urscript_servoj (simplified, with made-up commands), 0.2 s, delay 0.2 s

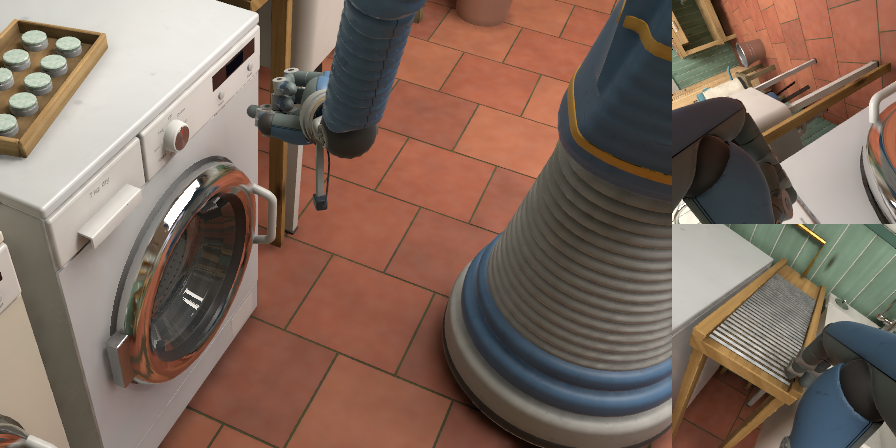R joints 129 3 40 103 77 42 -75, 695 5 897, 0 0 -100, 100 0 0, 154, tips 26 -17 196, 37 167 199, 7 168 200, -22 168 194. L joints 116 45 1 111 -85 47 -97, 663 368 754, 95 -10 -29, 19 94 28, 0, tips 37 -70 129, 32 -77 199, 10 -70 120, -18 -65 107. Torso joints 196. Camera 121 1367 1583, 25 -67 -70, -91 -41 7
right: servoj([2.2494, 0.0598, 0.7067, 1.8023, 1.3507, 0.7286, -1.3140])
right: rq_move(0)
right: set_thumb([0.026, -0.017, 0.196])
right: set_index([0.037, 0.167, 0.199])
right: set_middle([0.007, 0.168, 0.200])
right: set_ring([-0.022, 0.168, 0.194])
left: servoj([2.0213, 0.7905, 0.0220, 1.9295, -1.4766, 0.8281, -1.6920])
left: rq_move(255)
left: set_thumb([0.037, -0.070, 0.129])
left: set_index([0.032, -0.077, 0.199])
left: set_middle([0.010, -0.070, 0.120])
left: set_ring([-0.018, -0.065, 0.107])
set_torso([0.196])

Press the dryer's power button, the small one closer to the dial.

right: servoj([2.2503, 0.0593, 0.7064, 1.8044, 1.3469, 0.7292, -1.3092])
left: servoj([2.0207, 0.7424, 0.0521, 1.8468, -1.4910, 0.8162, -1.5906])
left: set_thumb([0.038, -0.070, 0.129])
left: set_index([0.031, -0.077, 0.199])
left: set_ring([-0.019, -0.065, 0.107])
